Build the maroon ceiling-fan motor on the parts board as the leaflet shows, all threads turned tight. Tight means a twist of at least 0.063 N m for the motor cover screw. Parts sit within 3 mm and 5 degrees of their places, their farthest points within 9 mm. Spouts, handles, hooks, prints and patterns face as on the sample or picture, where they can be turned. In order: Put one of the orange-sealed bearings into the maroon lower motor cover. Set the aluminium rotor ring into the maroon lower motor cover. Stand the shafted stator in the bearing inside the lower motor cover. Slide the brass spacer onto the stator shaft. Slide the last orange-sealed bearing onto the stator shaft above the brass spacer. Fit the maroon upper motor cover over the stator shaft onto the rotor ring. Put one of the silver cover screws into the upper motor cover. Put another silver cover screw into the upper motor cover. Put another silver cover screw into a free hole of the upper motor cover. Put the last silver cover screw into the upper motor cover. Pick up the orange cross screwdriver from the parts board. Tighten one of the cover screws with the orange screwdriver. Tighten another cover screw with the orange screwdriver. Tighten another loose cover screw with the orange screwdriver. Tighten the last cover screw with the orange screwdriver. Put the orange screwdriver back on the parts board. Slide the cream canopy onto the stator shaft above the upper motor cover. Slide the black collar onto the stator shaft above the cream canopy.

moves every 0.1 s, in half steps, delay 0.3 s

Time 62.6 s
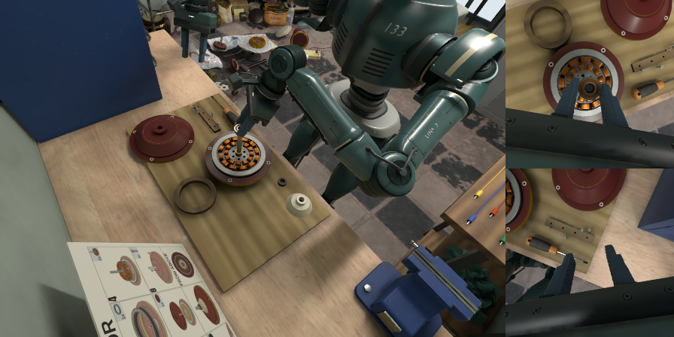C555 R463623435488594468406500535044e499589519 L500627370458591498495500600031e573605322

L500518500
L500534500
L502546500
L500550500
L500552500500500498500
L500550500
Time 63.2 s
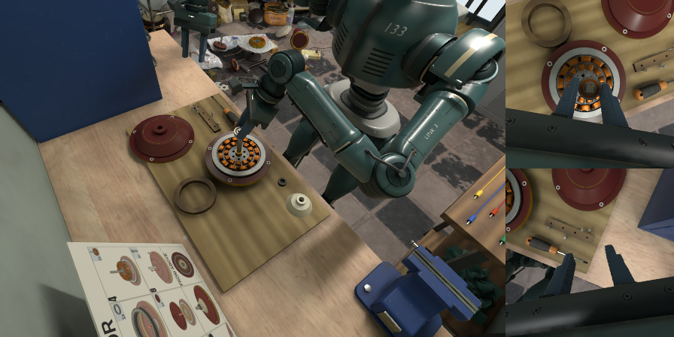C555 R463623435488594468406500535044e499589519 L500631370458591498495500600031e574607322

L502542500
L502534500
L500528502
L502526500
L502536500
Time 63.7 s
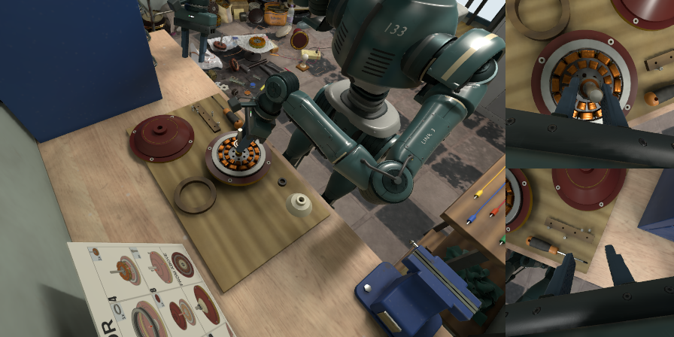C555 R463623435488594468406500535044e499589519 L500644370459591498495500600031e577613323

L502542500
L502540500
L502536500
L502536500
hold
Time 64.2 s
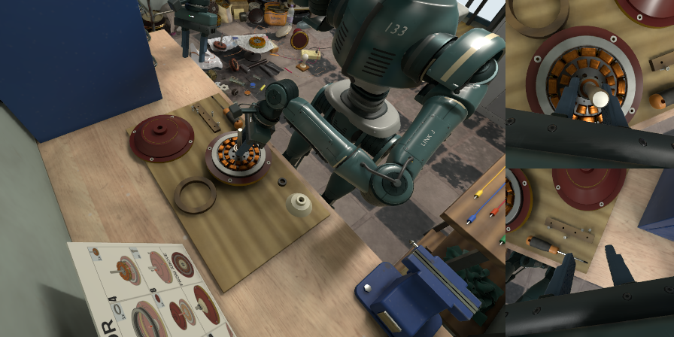C555 R463623435488594468406500535044e499589519 L500648370457590498495500600031e579615323

hold
L502540500
L502542500
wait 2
L502522500
L502504500501500492510
L502500500501500494508
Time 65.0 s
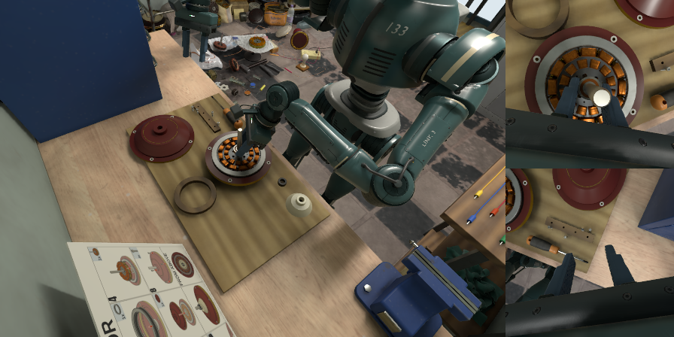C555 R463622435488594468406500535044e499589519 L500648370456590498495500600031e579616323

hold
L500494502
hold
hold
hold
